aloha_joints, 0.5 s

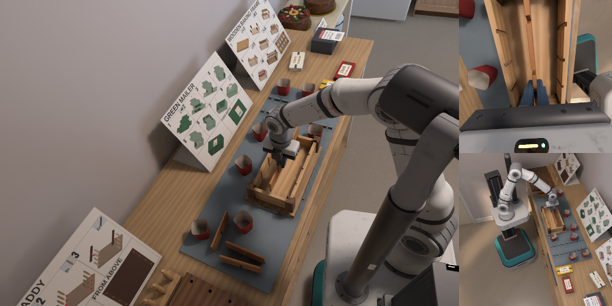R joints -61 18 117 1 44 -106, 275 395 130, 0 1 -100, -23 -97 -1, 5. Torso joints 512. Base. Camera -346 291 1033, 56 26 -79, 23 -96 -15
[-1.070, 0.321, 2.041, 0.009, 0.775, -1.845, 0.05, 0.512, 0.000, 0.000, 0.000]

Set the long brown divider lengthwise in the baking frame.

[-1.070, 0.342, 2.054, 0.009, 0.742, -1.844, 0.00, 0.512, 0.000, 0.000, 0.000]
